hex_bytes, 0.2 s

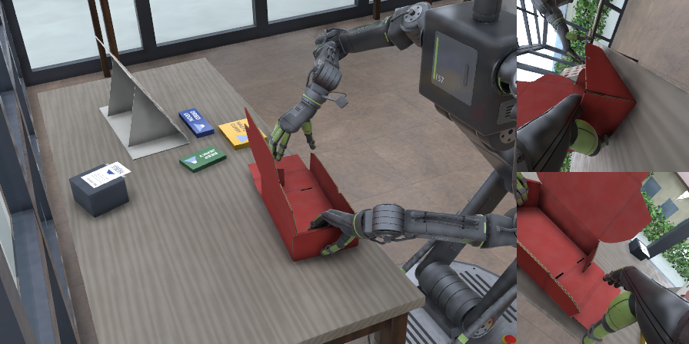R 44 891 1496, -6 100 2, -88 -4 -48, 96, tips 15 -11 123, 21 104 125, 4 104 126, -13 105 122, -28 102 104. L 93 956 1151, -56 83 1, 28 20 -94, 5, tips 11 -36 123, 20 -55 123, 3 -56 126, -12 -60 121, -28 -61 109. Base. Camera 975, -4 54 84, 100 7 0

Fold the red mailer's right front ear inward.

7EE7A79118808759FD000800800800800800800800800800800800800800800800800800800800800800FF1800800800800800800800800800800800800800800800800800800
